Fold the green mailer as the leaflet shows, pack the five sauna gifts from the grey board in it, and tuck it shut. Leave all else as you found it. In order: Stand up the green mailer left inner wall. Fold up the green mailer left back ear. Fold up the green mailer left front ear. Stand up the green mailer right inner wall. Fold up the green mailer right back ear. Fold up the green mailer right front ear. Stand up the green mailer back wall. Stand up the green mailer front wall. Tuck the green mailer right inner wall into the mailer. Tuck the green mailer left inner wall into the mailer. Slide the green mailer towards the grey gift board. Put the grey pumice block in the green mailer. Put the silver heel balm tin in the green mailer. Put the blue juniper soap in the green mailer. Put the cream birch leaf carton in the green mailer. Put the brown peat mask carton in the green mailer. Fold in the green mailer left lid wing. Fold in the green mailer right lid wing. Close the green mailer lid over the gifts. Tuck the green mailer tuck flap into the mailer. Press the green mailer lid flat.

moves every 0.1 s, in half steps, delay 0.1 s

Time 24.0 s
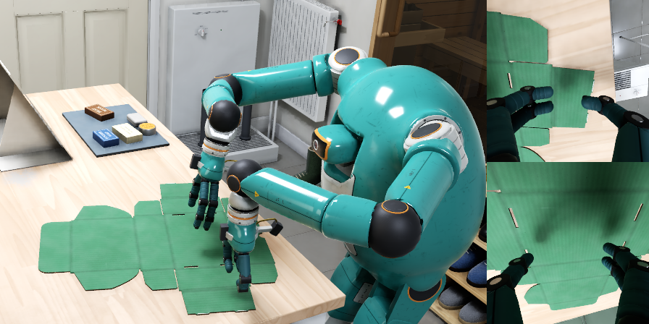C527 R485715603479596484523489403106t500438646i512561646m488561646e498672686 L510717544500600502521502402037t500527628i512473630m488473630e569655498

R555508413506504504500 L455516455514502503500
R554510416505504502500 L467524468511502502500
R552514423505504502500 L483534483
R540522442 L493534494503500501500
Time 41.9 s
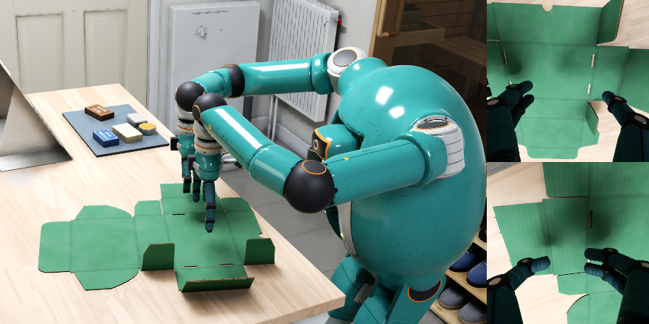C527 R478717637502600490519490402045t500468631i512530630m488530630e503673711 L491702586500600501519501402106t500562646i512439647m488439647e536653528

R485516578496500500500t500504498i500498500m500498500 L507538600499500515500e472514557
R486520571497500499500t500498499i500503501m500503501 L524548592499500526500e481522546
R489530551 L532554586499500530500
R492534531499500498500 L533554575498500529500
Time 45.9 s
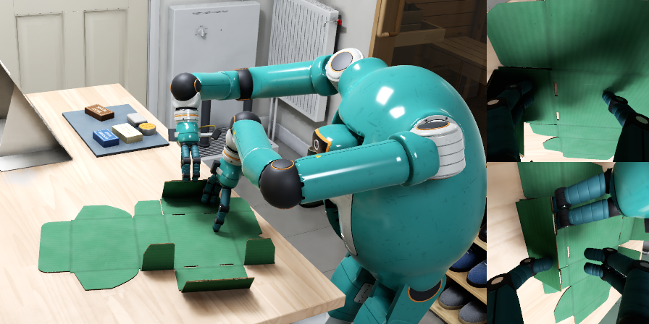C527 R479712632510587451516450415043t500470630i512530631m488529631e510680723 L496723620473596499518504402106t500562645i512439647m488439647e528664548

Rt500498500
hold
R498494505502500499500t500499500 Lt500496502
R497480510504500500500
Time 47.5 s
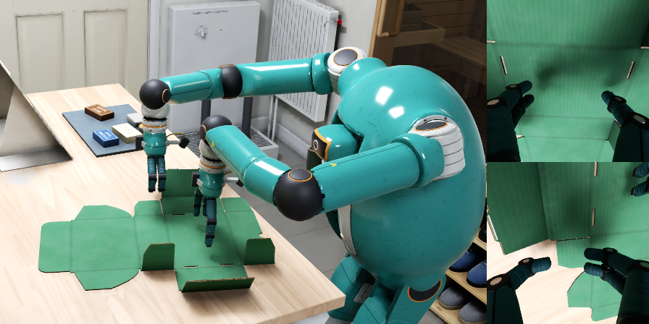C527 R458719633503599484518484403044t500469630i512530631m488529631e500672702 L491718593496600501518501402106t500562646i512438647m488439647e535660531

R500544500 L500542489
R500536500 L499534498
R500522500 L500522500
L499524498
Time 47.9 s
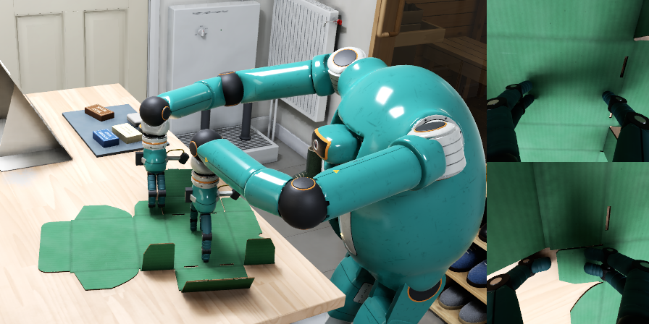C527 R458728633503599486519486403043t500469629i512530631m488529631e501675701 L490723589500600501518501402106t500563646i512439647m488440647e536663529

R501514497 Lm500499500
Lt500499500
Rt500499503
R502512493 Lm500498500
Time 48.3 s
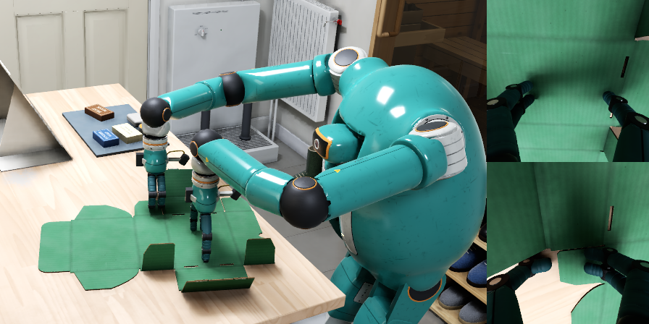C527 R458728634502599487519487403043t500470627i512530631m488529631e501676700 L490723589499600501518501402106t500563645i512439647m488440646e536664530

R503512484t500498504
R504512477 Lt500498501
R505512474
R505502479504500499500t500499504 Li500499500
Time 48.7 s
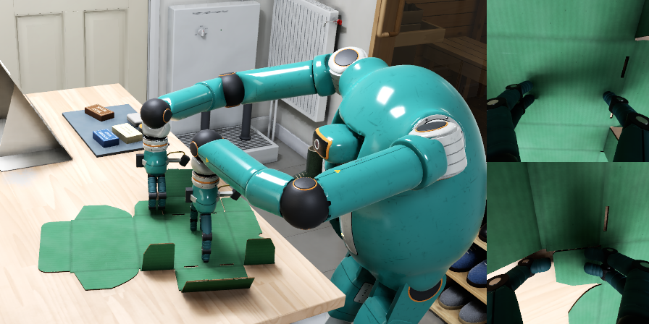C527 R459728632502599488519487403044t500469628i512530631m488529631e501676699 L490723589499600502518502402106t500563645i512439646m488440646e536664529

R503488484513500501500t500500504 Lm500497500
R504476483520500503500t500502503
R503466480526500505500t500504501 Lt500497501
R504464475t500506499
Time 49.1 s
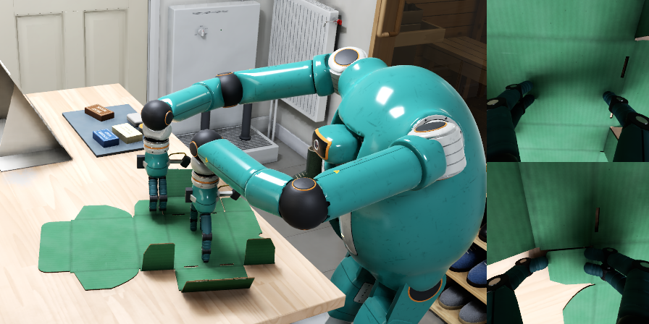C527 R459726629501600498518498402049t500463633i512530631m488529631e499673693 L490723589499600501518502402106t500563645i512439646m488440646e536664529

R504468475502500499500t500508497
R502472478486500497500t500510496e496488508 Lt500497502
R502478478470500494500t500512495e501500532 Lm500497501
R502480478460498491500t500513495 Li500499501
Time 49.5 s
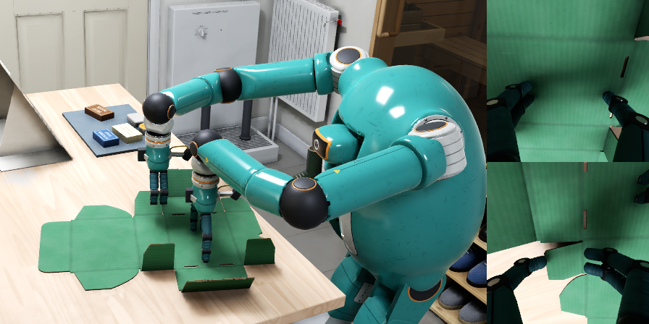C527 R460718626500600502518502402051t500462633i512530631m488529631e498668689 L490723589499600501518501402106t500563645i512439646m488440646e536664529

R504480471459498492500t500514495
R505484462459500492500t500513495 Lm500496500
R507488455460500489500t500510498 L499524498i500501500m500495500
R507500450462500489500 Lt500497500i500500499m500498500
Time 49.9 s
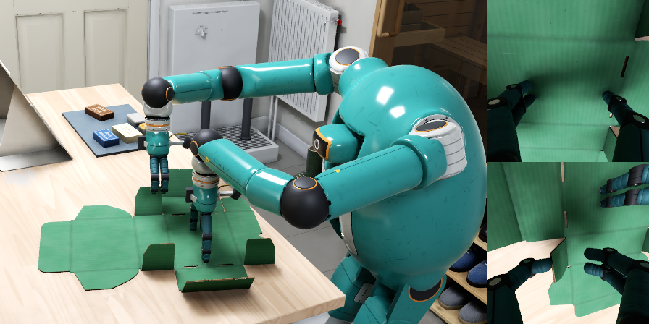C527 R461712621505596474518473405039t500473626i512530631m488529631e499671697 L490723589499600501518501402107t500563646i512438647m488440647e536664529

R507508446466500489500t500499503 Lt500494500i500503500m500502500
R508522441477500489500t500496504 Lt500491501i500506501m500506501
R508532435491500493500t500495504
R507540444500500496500t500494503 Lt500493501i500504501m500505501
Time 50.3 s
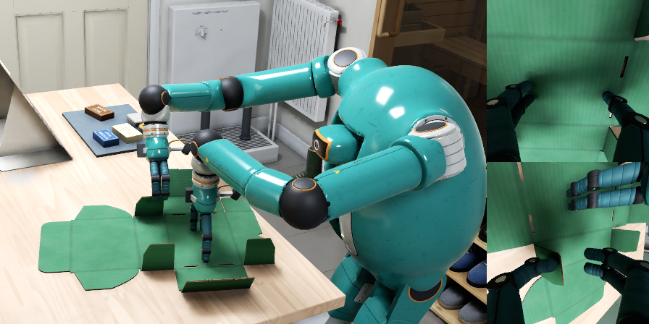C527 R463713611511588454515453413035t500477626i512530631m488529631e500678695 L490723589499600501518501402106t500562645i512438647m488439647e536664529

R504542460506500500500t500494503 Lt500495501i500503501m500503501
R502540476509500501500t500495501 Lt500496501i500502501m500502501
R500532487509500501500t500496501 Lt500497501i500501501
R497502503508500504500t500497500 Li500501500m500501500
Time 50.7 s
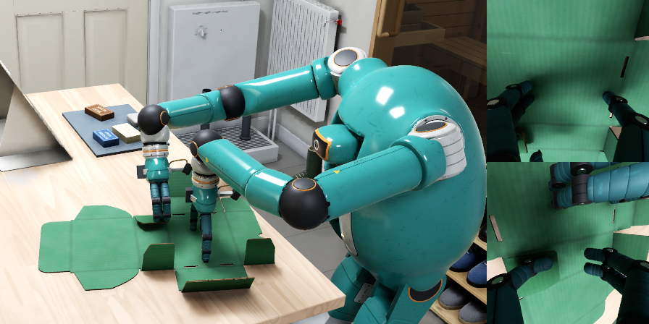C527 R465722600513589456514454412042t500470630i512530631m488529631e501680685 L490723589499600501518502402106t500563645i512439647m488440647e536664529

R495472521508500504500 Lt500498501
R489442540510500505500t500498500 Li500500499
R487426556513498506500
R488432558513498506500t500501500
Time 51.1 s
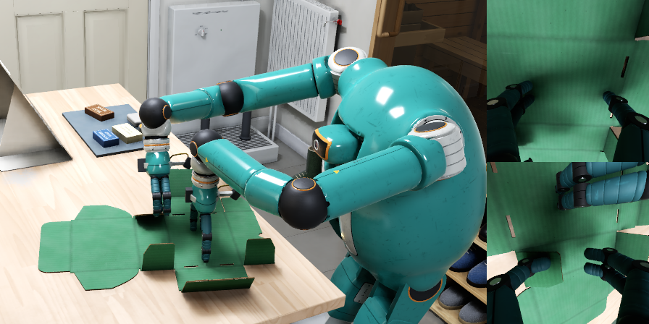C527 R464716605510592462515461409045t500468630i512530631m488529631e499676687 L490723589499600501518501402106t500563645i512439646m488440646e536664529

R490452553512500504500 Li500500501m500500501
R491474533
R494492513
R496502501502500499500 Lt500498500
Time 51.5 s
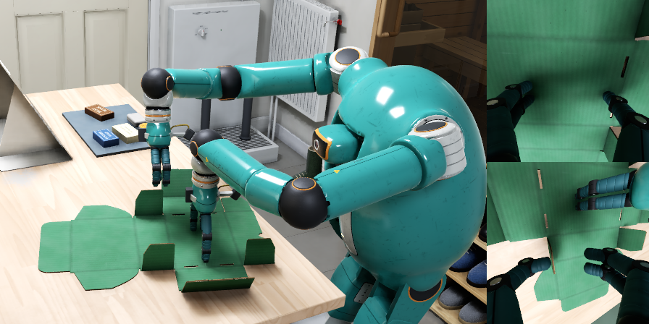C527 R462704616507595469517469407044t500468630i512530631m488529631e498668693 L490723589499600501518501402106t500563645i512439646m488440646e536664529

hold
R497502499
hold
R508502505
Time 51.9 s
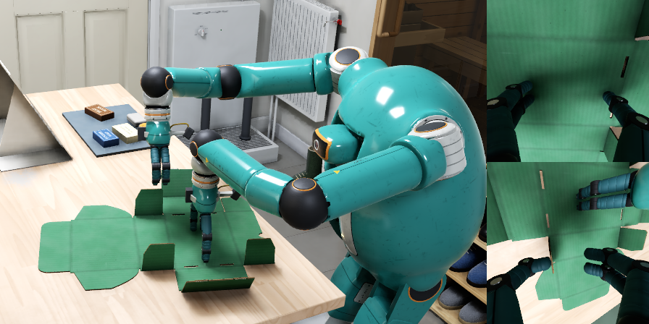C527 R462704616507595470517469406044t500469630i512530631m488529631e498668693 L490723589499600502518502402107t500563645i512439647m488440647e536664529

R539504524503500501500e507504542
R567506543504500500500
R583506556506500500500
R590506558506500500500
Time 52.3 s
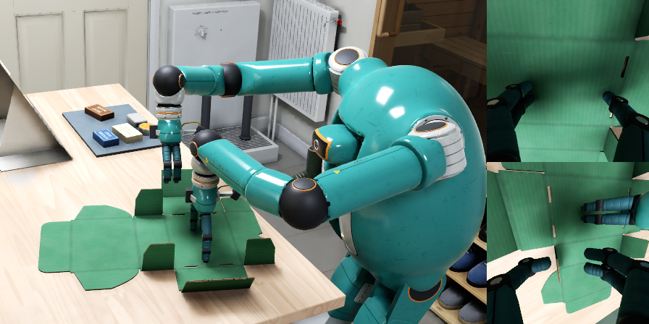C527 R470704621506596472517471406044t500469630i512530631m488529631e499669701 L490723589499600502518502402107t500563645i512439647m488440647e536664529

R592506557507500502500
R590508558507498502500
R588508557508498499500
R578516550508500499500
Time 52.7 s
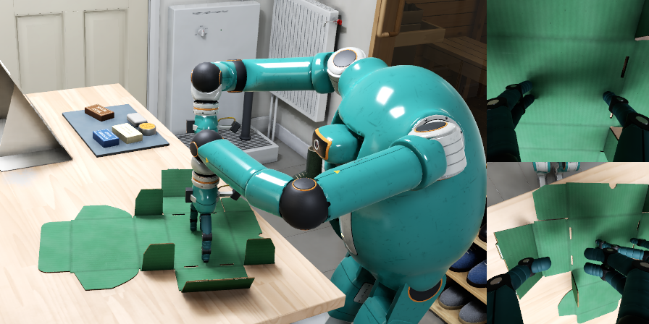C527 R491705634504597476518476405044t500469630i512530631m488529631e504671717 L490723589499600502518502402107t500563645i512439647m488440647e536664529

R552538532508500499500
R525558516508500499500
R508566504506500500500
R500566500506500500500
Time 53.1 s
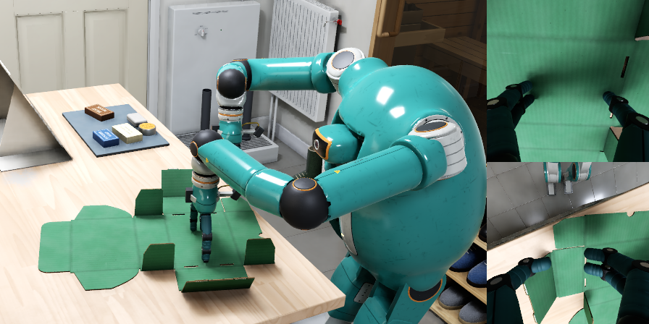C527 R503713642503598482518482403044t500469630i512530631m488529631e509674724 L490723589499600502518502402107t500563645i512439647m488440647e536664529

R497562499506500500500
R497554497
R497542499
R498528501
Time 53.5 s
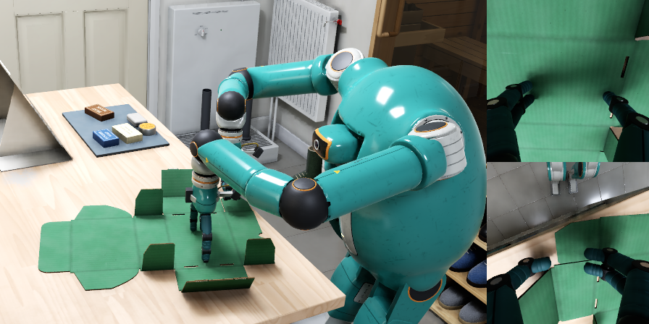C527 R503726642503599486518486403044t500469630i512530631m488529631e510680723 L490723589499600502518502402107t500563645i512439647m488440647e536664529

R497516499
hold
hold
R501512487
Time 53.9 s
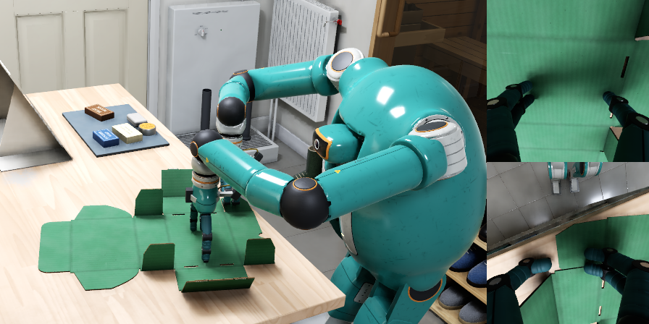C527 R503729642502599487518487403043t500470628i512530631m488529631e511681723 L490723589499600502518502402107t500563645i512439647m488440647e536664529

R504512475
R504512471t500499504
R505510473499502498500
R502498478506502500500
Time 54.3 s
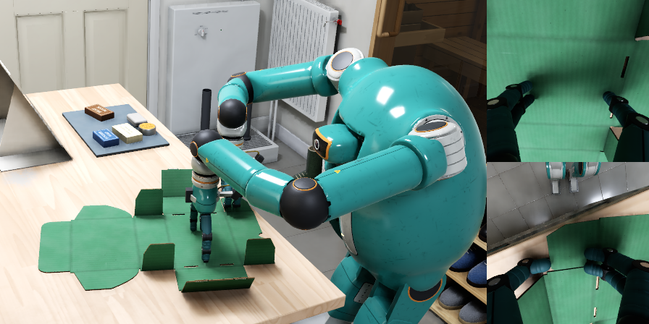C527 R504729639502599488518488402045t500468627i512530631m488529631e509682719 L490723589499600502518502402107t500563645i512439647m488440647e536664529

R503486480513500500500t500504504
R503476480520498501500t500507502e466466449
R502468478523500504500t500510499e460444440
R504468475517500504500t500512497e468442450
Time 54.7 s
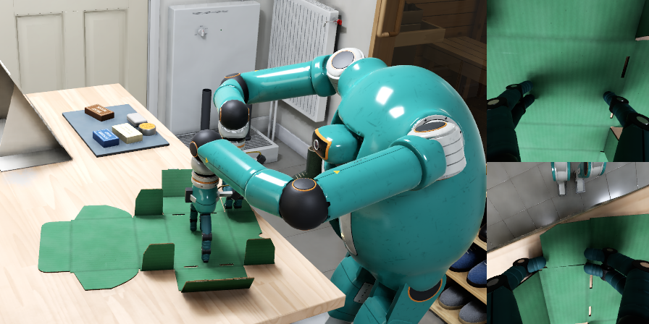C527 R504726637501600499518499402052t500460634i512530631m488529631e504679711 L490723589499600502518502402107t500563645i512439647m488440647e536664529

R504470475503500501500t500514496e481452471
R500476483486500497500t500504497e498476511
R500480489472500493500t500498498e512498543
R501480491466500494500
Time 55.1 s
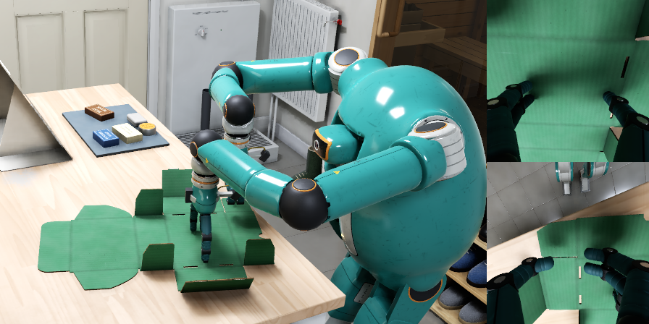C527 R505719632500600502518502402040t500473631i512530631m488529631e500669705 L490723589499600502518502402107t500563645i512439647m488439647e536664529

R501482487464500494500
R501480480463500499500
R502480476465498503500
R504484471465498509500
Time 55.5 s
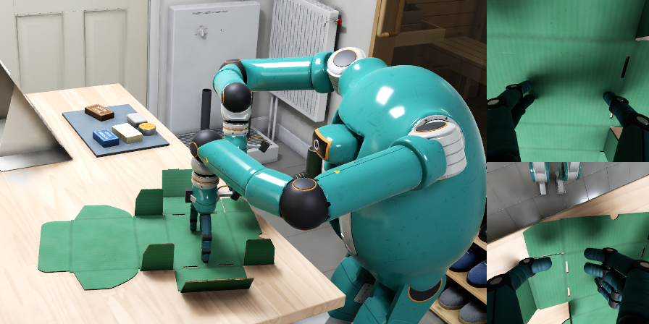C527 R506714628503597475517475405043t500469630i512530631m488529631e504672716 L490723589499600502518502402107t500563645i512439647m488440647e536664529

R506492466467498515500
R507504457473498519500
R509518450479498525500
R512530446488498530500
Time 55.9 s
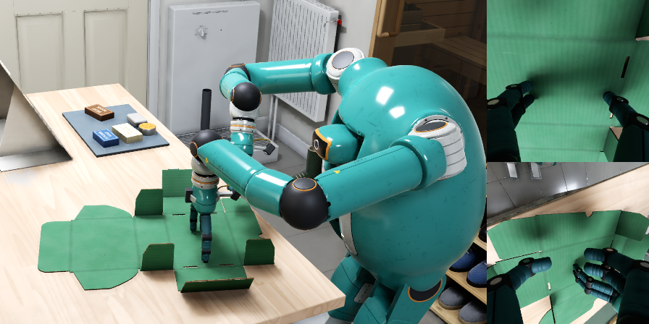C527 R507712622496589455522457413043t500469630i512530631m488529631e508677720 L490723589499600502518502402107t500563645i512439647m488440647e536664529

R512538446496500529500
R508540459502504523500
R504536471506504515500
R500532483507504508500
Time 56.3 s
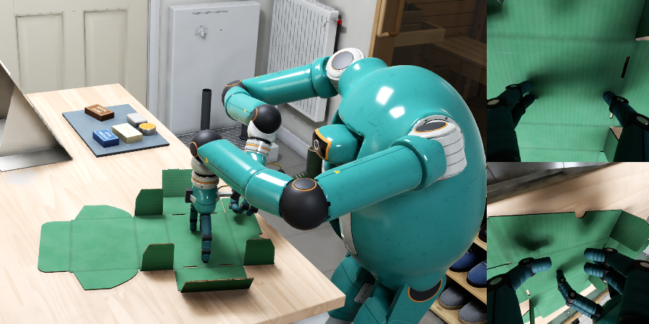C527 R510720609476583449532457416043t500469630i512530631m488529631e507686710 L490723589499600502518502402107t500563645i512439647m488440647e536664529

R497522493508504499500
R495490508508502488500
R489456528511502479500
R485432546515502471500
